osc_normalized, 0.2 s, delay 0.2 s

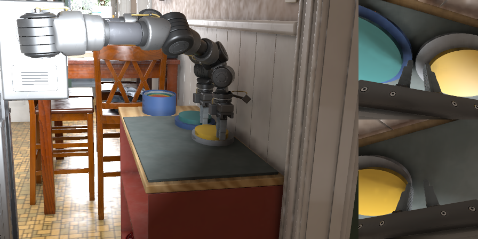R 645 -51 55, 0 -1 -100, -4 -100 1, 23. L 653 165 54, 0 0 -100, -3 -100 0, 23. Base. Camera 134 -1386 451, 25 94 -23, 97 -25 2

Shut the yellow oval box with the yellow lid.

[0.000, 0.004, -0.001, 0.000, 0.000, 0.000, 0.57, -0.001, -0.006, 0.000, 0.000, 0.000, 0.000, 0.58, 0.000, 0.000, 0.000]
